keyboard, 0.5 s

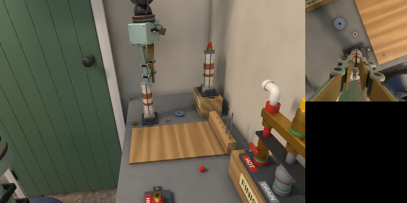R -39 312 822, 0 100 1, -46 1 -89, 16. Base. Camera 534, -4 46 89, 100 9 0

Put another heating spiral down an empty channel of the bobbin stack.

> d49 r15 s37 q21 z10
